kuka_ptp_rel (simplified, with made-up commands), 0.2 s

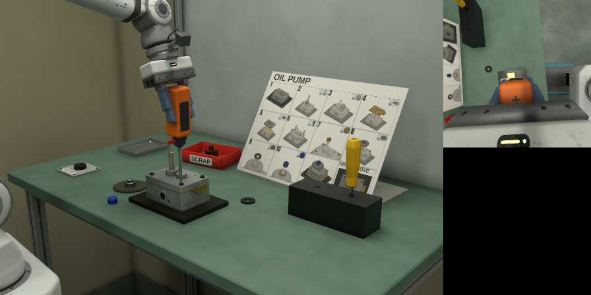R joints -2 3 108 -22 69 95, 482 -67 234, 4 -35 -93, -100 -7 -1, 42. Torso joints 448. Camera -182 -963 491, 63 72 -29, 75 -66 -2

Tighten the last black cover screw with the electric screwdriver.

GRIP(31.9)
